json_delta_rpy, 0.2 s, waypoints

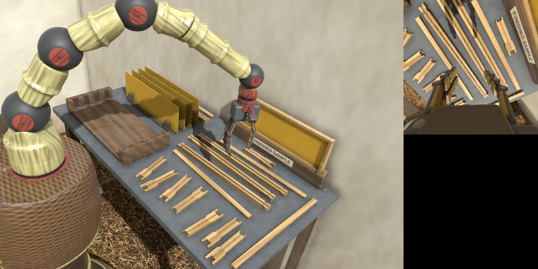R 597 -388 161, -1 1 -100, 82 -57 -1, 72. Base. Camera -273 -904 895, 64 51 -58, 66 -74 8

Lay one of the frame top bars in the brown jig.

{"arm": {"position": {"x": 40.8, "y": -30.6, "z": 0.0}, "rotation": {"roll": -0.5, "pitch": -0.3, "yaw": 15.0}, "grip": 0.31}, "base": {"forward": 0.2, "left": 0.3, "turn_left": 0.0}}
